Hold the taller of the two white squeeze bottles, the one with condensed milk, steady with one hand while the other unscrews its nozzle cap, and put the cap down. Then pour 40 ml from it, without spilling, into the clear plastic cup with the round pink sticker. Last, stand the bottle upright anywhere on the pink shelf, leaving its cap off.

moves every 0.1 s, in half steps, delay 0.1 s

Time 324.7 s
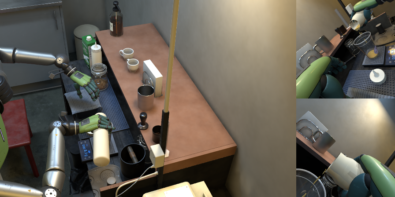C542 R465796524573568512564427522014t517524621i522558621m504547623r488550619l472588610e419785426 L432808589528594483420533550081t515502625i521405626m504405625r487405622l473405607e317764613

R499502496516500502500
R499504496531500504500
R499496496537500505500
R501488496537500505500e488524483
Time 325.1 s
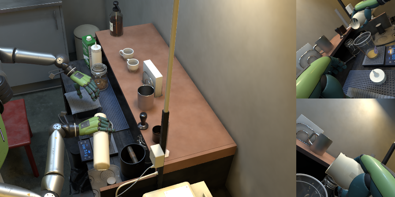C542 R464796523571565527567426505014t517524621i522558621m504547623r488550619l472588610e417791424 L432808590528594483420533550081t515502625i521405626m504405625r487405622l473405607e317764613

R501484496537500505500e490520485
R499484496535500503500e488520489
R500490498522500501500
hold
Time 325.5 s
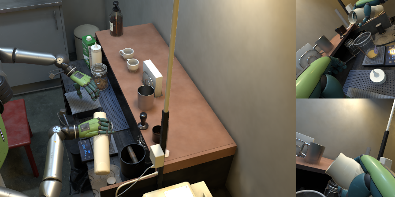C542 R465793523569560540568428490014t517524621i522558621m504547623r488550619l472588610e415795421 L432808589528594483420533550081t515502625i521405626m504405625r487405622l473405607e317764613

hold
hold
R501488496504500501500 L503496494496498503500t500505500i500494500m500494500r500494500l500494497
R503472492510498503500 L504488487493492505500t500511498i500489498m500489500r500488500l500492496
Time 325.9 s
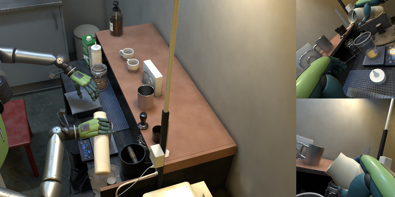C542 R465791523569559542569428488014t517524621i522558621m504547623r488550619l472588610e415795421 L433808589527594482419533548088t515505625i521401626m504402625r487401622l473403606e318763613

R504450485519496506500e504492481 L509478477487486508500r500490499l499492496
R505432479527494506500e505490475 L512472468481482511500i500495499l499493497
R507424477531492508500e504490473 L515468464478478513500
R507424477531492508500e503492475 L515464460476478515500
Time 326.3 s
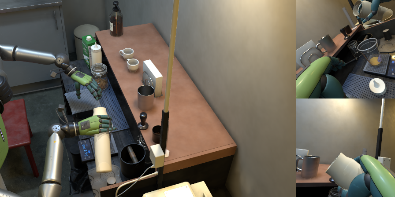C542 R466776519563552557573436477014t517524621i522558621m504547623r488550619l472588610e415794416 L435801581523593472410531531096t515512623i521394624m504394625r487394621l472396602e320758614

R507424477533494508500e501496480 L515464460476478515500
R507426477533494508500e500498484 L517464459476476515500
R507430477533494508500e498500484 L517464459476476515500
R509434477533494508500e498500486 L515464458476476515500
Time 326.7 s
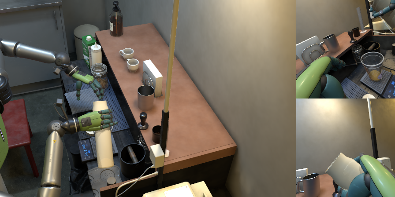C542 R467762515558541570577446467014t517524621i522558621m504547623r488550619l472588610e416793412 L438794573519590460404525512096t515512623i521394624m504394625r487394621l472396602e324753616

R509438477533492508500e496502488 L515464458476476515500
R507440477533492508500e497504490 L515466458476476515500
R507444477533494508500e495506495 L515466458474476514500
R507446479533494508500e496508499 L515464458474476514500
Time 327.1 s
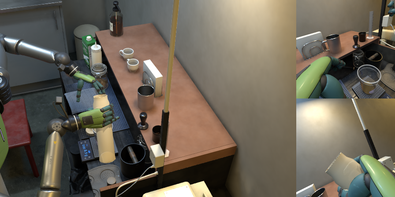C542 R469746510551523583583462459013t517524621i522558621m504547623r488550619l472588610e415794411 L442785562518582446402514488096t515512623i521394624m504394625r487394621l472395602e329750617

R507450479533492508500e494510501 L516462455474478514500
R507450477535492507500e494510503 L518462451471478512500
R507450479533494508500e497508506 L517460447469480508500
R506452481531494508500e497506510 L519460445469480506500
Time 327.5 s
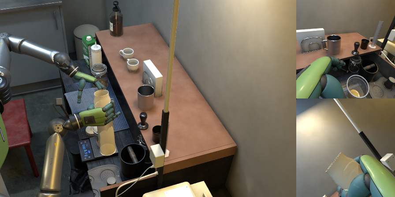C542 R470735505546504589587478456013t517524621i522558621m504547623r488550619l472588610e414795411 L446776551521570432404502471096t515512623i521394624m504394625r487394621l472395602e337750619

R506458483529494506500e497504508 L520458441466484503500
R506466485525496505500e502496498 L520458437466486499500
R505476489517498504500e507488491 L520460437467490494500
R503484494510498503500e507486489 L522462437466492488500
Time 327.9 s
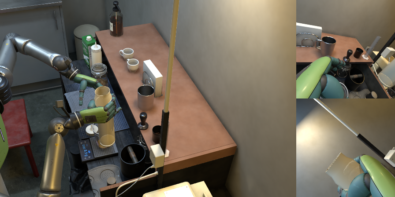C542 R471728503543491590589489456013t517524621i522558621m504547623r488550619l472588610e414795411 L451766537530551419407496463096t515512623i521394624m504394625r487394621l472395602e346750620

R502494498 L522464437465496482500
L522466437467498480500
L520470439471498480500
L520472441473500479500
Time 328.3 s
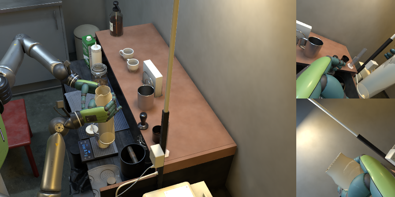C542 R471727503543490590589489456013t517524621i522558621m504547623r488550619l472588610e415794410 L455759524536530412407500462096t515512623i521394624m504394625r487394621l472395602e358751620

L516478451478500483500
L512486466487500490500
L510490472491500493500
L513492474493500495500
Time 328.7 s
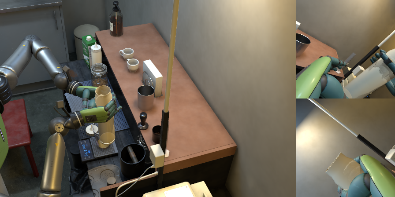C542 R471727503543490590589489456013t517524621i522558621m504547623r488550619l472588610e415794411 L458755515537515408407504463096t515512623i521394624m504394625r487394621l472395602e368751618

L513494474493500495500
L510492472493500495500
L511492464493500495500e548526485
L520494441491500493500e577548472
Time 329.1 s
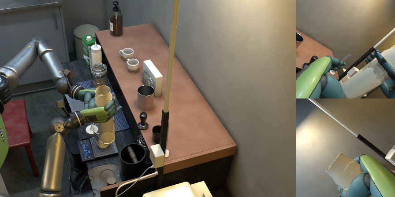C542 R471727503543490590589489456013t517524621i522558621m504547623r488550619l472588610e415794411 L461753507538509408407507463096t515512623i521394624m504394625r487394621l472395602e377753616

L530498423491500493500e599562454
L532498423e594562447
L526500436t500490502i500508501m500504500r501505500l500503502e574556450
L520502451t500489502i500509501m500505500r501506500e555548456
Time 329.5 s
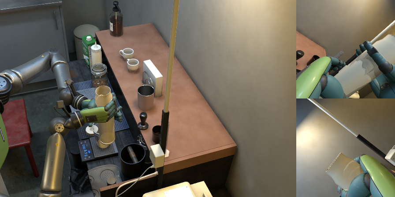C542 R471727503543490590589489456013t517524621i522558621m504547623r488550619l472588610e415794411 L467753491538505407407508463095t515508624i521399625m504396625r488396621l472397603e396766605

L515502462t500491501i500507501m500505500r500506500e539538462
L510502472t500495500i500505500m500505500r500506500l500502501e529528472
L506500481t500496500i500505500m500505500r500506500l500503501e518520481
Lt500495500i500505500m500505500r500506500e507510491
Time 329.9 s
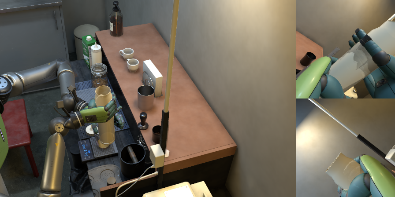C542 R471727502543490590589489456013t517524621i522558621m504547623r488550619l472588610e415794410 L470753486538505408408508463080t515499624i521407625m504403625r488404621l472401605e403773599

L502500498t500495500i500499500m500505500r500506500l500499500
Lt500495500m500505500r500506500l500501501
Lt500495500m500505500r500506500l501506503
Lt500496500m500505500r500506500l501502501
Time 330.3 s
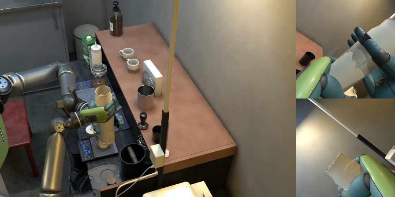C542 R471727502543490590589489456013t517524621i522558621m504546623r488550619l472588610e415794410 L470753486538505408408508463071t515493624i521405625m504409625r488412621l472403606e403773599

Lt500496500m500505500r500506500l500497498
Lt500496500m500505500r500505500
Lt500496500m500505500r500505500
Lt500496500m500505500r500505500l500495498
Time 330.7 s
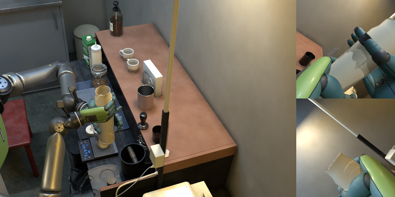C542 R471727502543490590589489456013t517524621i522558621m504547623r488550619l472588610e415794410 L470753486538505408408508463064t515489624i521405625m504415625r488418621l472399604e403773599

Lt500496500m500505500r500505500
Lm500505500r500505500
Lt500497500m500505500r500505500
Lt500497500m500505500r500504500
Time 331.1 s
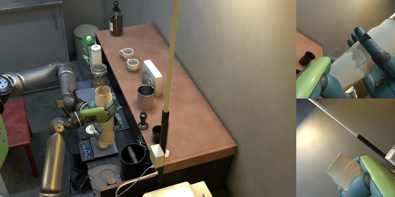C542 R471727502543490590589489456013t517524621i522558621m504547623r488550619l472588610e415794410 L470753486538505408408508463058t515486624i521405625m504421625r488424621l472395602e403773599

Lm500505500r500504500
Lt500498500m500505500r500504500
Lt500498500m500505500r500504500
Lt500498500m500505500r500504500
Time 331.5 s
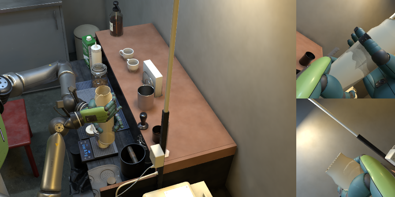C542 R471727502543490590589489456013t517524621i522558621m504547623r488550619l472588610e415794410 L470753486538505408408508463051t515483624i521405625m504428625r488430621l472395602e403773599

Lt500497500m500505500r500504500
Lm500505500r500504500
Lt500502500m500505500r500504500
Lm500505500r500501500
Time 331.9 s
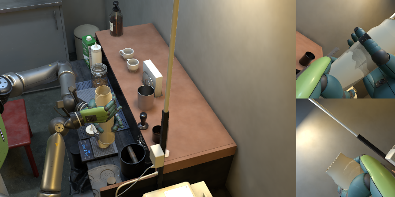C542 R471727503543490590589489456013t517524621i522558621m504547623r488550619l472588610e415794410 L470753486538505408408508463048t515482625i521405625m504433625r488434621l472395602e403773599

Lm500505500r500498500
Lm500505500
Lt500501500m500505500
Lt500499500i500501500m500500499r500494500
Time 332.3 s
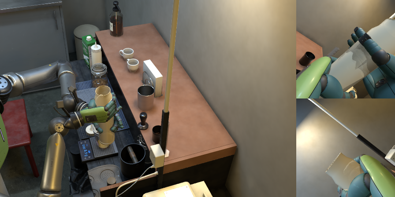C542 R471727502543490590589489456013t517524621i522558621m504546623r488550619l472588610e415794410 L470753486538505408408508463047t515484624i521405625m504439625r488432621l472395602e403773599

Lt502473494i499515501m500505497l500501501
Lt505452481i499529499m501511494l500502501
Lt507445470i499535496m501516492r500506499l500503502
Lt506453474i500527496m501514493r500508498l500504502
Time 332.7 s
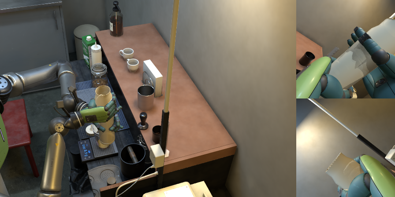C542 R471727503543490590589489456012t517524620i522556620m504545622r488550619l472588610e415794410 L470753486537505407407508463019t517469620i520424625m505447620r488430621l472398604e403773599

Lt505457477i500519498m500510496r500507499l500505502
Rt506548477i498484494m501489495r500498500l500499500 Lt504459478i500514499m500507498r500495501l500503502
Rt505542485i498494499m501494498r500499500 Ll500499499
Rt502516501i500522504m499517504r499508503l500502499 Ll501514505
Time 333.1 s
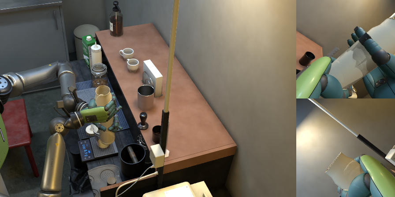C542 R471727502543490590589489456016t518522621i521559622m506547624r488549619l472586610e415794410 L470753486538505407407508463018t516469620i521425625m505447621r488428621l472402605e403773599

Rt500473504i502555497m498552503r496541504l498514495 Lt505458478r500501500l500499500
Rt497446488i502565485m499574489r498566494l495528485 Li499516498r500507499l500512504
Rt497448485i500546484m499565481r500565483l497533477 L500500500t504460479r500506499l501506502
Rt499467483i498521489m500535482r502538485l499526478 Lr500497501
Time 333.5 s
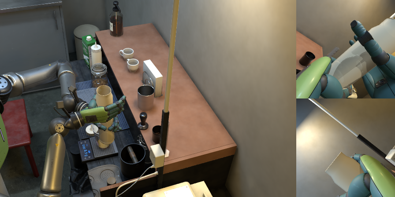C542 R471727503543490590589489456096t516473615i522625610m504624614r486619612l468617593e415794410 L470753486538505407408508463016t518468620i520426624m505447621r488433620l472410609e403773599

Rt498485488i498507495r502515492
Rt499495494m500504497r501508495l501504495 Lt503460480l501502500
R498500498l500501498 L500500502
R495500493 L506500511t502460480m500507498r500501499l501501500
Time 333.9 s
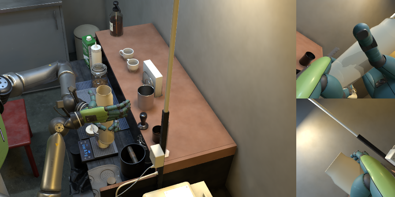C542 R471727502543490590589489456096t515464607i521629607m504630608r487630606l469624584e415794410 L470753486538505408408508463016t517468620i520426624m505447621r488427622l473410608e403773599

R494504485l500501499 L511500523
R488506473 L518500542498498500500r500502499l500501500e468508520
R481508460 L522498562498496500500m499509496r500503499e455516526
R473510447 L523498580500492500500e444510534
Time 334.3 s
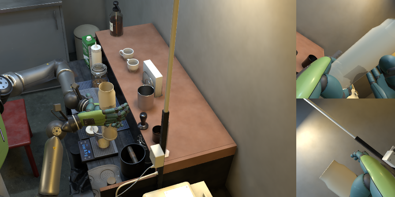C542 R468728497543490590589489456096t515464606i521629607m504631608r487631605l469625583e413796405 L473753495539504408408507461017t516468620i520426624m505446622r488430621l473410608e396774603

R469514436 L523498594500488500500t504461481i500514498m500509496r500501500e436498537
R466514430 L518498603500484500500m501508497r500497501e433488539
R467514432 L514496605500480500500e432486535
R472512439 L510496606500478500500e434488531
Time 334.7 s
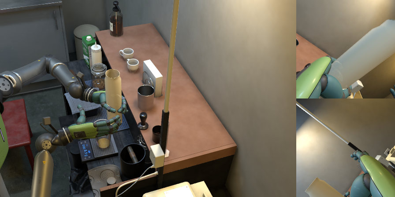C542 R460731480543490590589489456096t515464606i521630607m504631608r487631605l469625583e406799391 L478752520551504414414507449016t515468620i520427624m504446622r488428621l473410608e382772611

R477510451 L510498606500478500500t504462482i501513499r500502500e435486527
R483506464 L510498608500478500500r500504499e437478525
R489504479 L508496604500478500500r500502500
R495502491 L505496584500480500500r500496501
